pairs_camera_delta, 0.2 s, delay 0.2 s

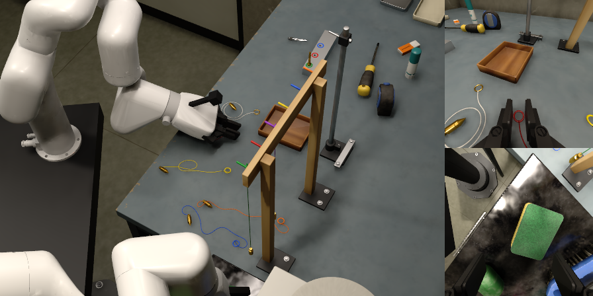R -29 306 1165, 10 54 84, 98 -18 0, 89. L 18 -48 1566, 90 33 29, -11 81 -57, 18. Camera 2092, -6 -58 -81

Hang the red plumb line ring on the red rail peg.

R: position x=+0 y=+0 z=+0 | L: position x=-1 y=+1 z=+1 rotation rx=+0.0 ry=-0.4 rz=+0.3 grip=-7
